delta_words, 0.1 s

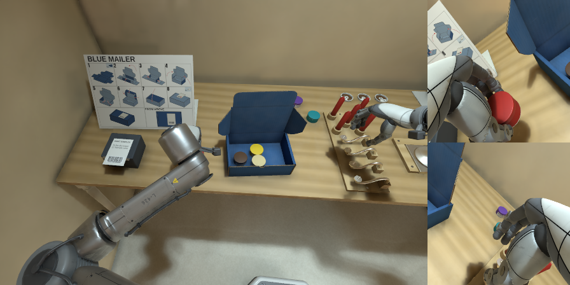R 459 547 428, -11 99 5, -30 -9 95, 48, tips 13 19 134, 25 83 135, 7 83 135, -12 83 132. L -68 611 405, 0 100 0, 0 0 -100, 43, tips 14 -21 134, 25 -81 135, 6 -80 135, -11 -75 131. Base. Camera 743, -1 81 59, 100 1 0

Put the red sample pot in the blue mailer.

R right 0 tipaway 0 close 1t500500500i500500500m500500500r500500500 L right 64 down 1 near 9 cw 2 close 15t499488498i499507499m501504499 B500500500
